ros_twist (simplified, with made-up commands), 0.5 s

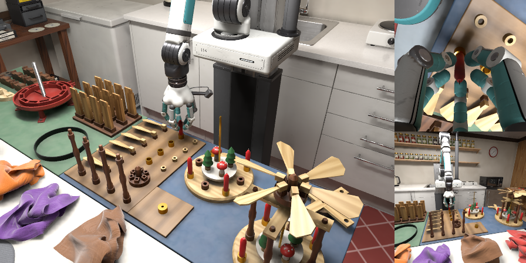R 440 27 910, 0 0 -100, 91 -41 0, 28, tips 0 -22 146, 21 -7 147, 13 18 147, -13 18 147, -21 -7 147. Base. Camera 1142 616 1509, -66 -49 -57, -58 81 -2

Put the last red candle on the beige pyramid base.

twist: {linear: {x: -0.002, y: 0.000, z: -0.001}, angular: {x: 0.00, y: 0.00, z: 0.00}}
gripper: {position: 0.018}
thumb: {thumb_x: 0.000, thumb_y: 0.008, thumb_z: 0.000}
index: {index_x: -0.010, index_y: 0.002, index_z: 0.000}
middle: {middle_x: -0.006, middle_y: -0.008, middle_z: 0.000}
ring: {ring_x: 0.007, ring_y: -0.009, ring_z: 0.001}
little: {little_x: 0.009, little_y: 0.004, little_z: 0.001}
cmd_vel: {linear: {x: 0.000, y: 0.000}, angular: {z: 0.000}}
